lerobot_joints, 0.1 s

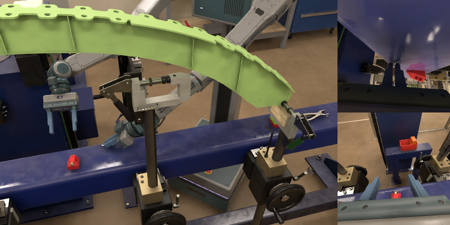R joints 61 7 33 49 -58 120, 929 -219 185, 63 54 -56, 65 -76 0, 65. L joints 49 -21 24 36 -43 113, 786 -168 16, 40 -69 -60, 86 51 -1, 4. Torso joints 895. Camera 1435 499 936, -66 -39 -65, -51 86 0
{"right_j1.pos": 60.8, "right_j2.pos": 7.1, "right_j3.pos": 32.5, "right_j4.pos": 49.2, "right_j5.pos": -57.6, "right_j6.pos": 120.4, "right_grip.pos": 59, "left_j1.pos": 49.5, "left_j2.pos": -20.7, "left_j3.pos": 24.4, "left_j4.pos": 35.9, "left_j5.pos": -42.6, "left_j6.pos": 112.7, "left_grip.pos": 4, "t1.pos": 894.6}

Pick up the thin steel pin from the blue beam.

{"right_j1.pos": 60.7, "right_j2.pos": 7.1, "right_j3.pos": 32.7, "right_j4.pos": 49.1, "right_j5.pos": -57.7, "right_j6.pos": 120.5, "right_grip.pos": 59, "left_j1.pos": 50.4, "left_j2.pos": -19.6, "left_j3.pos": 27.3, "left_j4.pos": 35.6, "left_j5.pos": -47.5, "left_j6.pos": 107.3, "left_grip.pos": 0, "t1.pos": 894.7}
